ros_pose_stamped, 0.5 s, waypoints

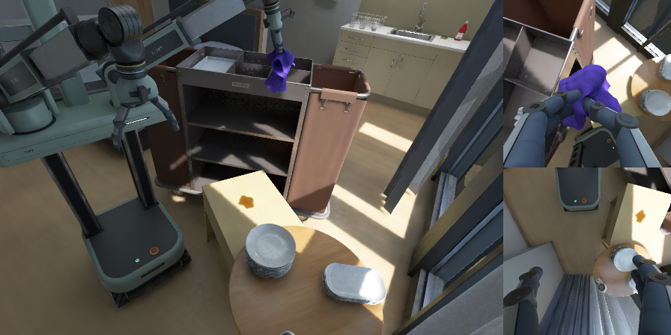R 548 66 1232, 0 0 -100, 0 100 0, 126, tips 0 -75 146, 12 74 147, -12 74 147. L 354 731 1295, 13 32 -94, 82 -56 -7, 2, tips 0 0 143, 12 -16 145, -12 -22 145. Camera 1126 -104 1594, -56 52 -64, 65 76 6
right_pose: {position: {x: 0.5475, y: 0.0655, z: 1.2316}, orientation: {x: 0.000, y: -1.000, z: 0.001, w: 0.000}}
right_gripper: {position: 0.1261}
right_thumb: {thumb_x: 0.0000, thumb_y: -0.0749, thumb_z: 0.1456}
right_index: {index_x: 0.0115, index_y: 0.0736, index_z: 0.1467}
right_middle: {middle_x: -0.0115, middle_y: 0.0736, middle_z: 0.1468}
left_pose: {position: {x: 0.3543, y: 0.7309, z: 1.2950}, orientation: {x: -0.873, y: -0.455, z: -0.134, w: 0.112}}
left_gripper: {position: 0.0023}
left_thumb: {thumb_x: 0.0000, thumb_y: 0.0000, thumb_z: 0.1432}
left_index: {index_x: 0.0115, index_y: -0.0165, index_z: 0.1452}
left_middle: {middle_x: -0.0115, middle_y: -0.0223, middle_z: 0.1448}

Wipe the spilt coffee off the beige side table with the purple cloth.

right_pose: {position: {x: 0.5474, y: 0.0656, z: 1.2315}, orientation: {x: 0.000, y: -1.000, z: 0.000, w: 0.000}}
left_pose: {position: {x: 0.4042, y: 0.6010, z: 1.2569}, orientation: {x: -0.908, y: -0.403, z: -0.100, w: 0.059}}
left_gripper: {position: 0.0000}
left_thumb: {thumb_x: 0.0000, thumb_y: -0.0242, thumb_z: 0.1259}
left_index: {index_x: 0.0115, index_y: 0.0045, index_z: 0.1364}
left_middle: {middle_x: -0.0115, middle_y: -0.0037, middle_z: 0.1384}
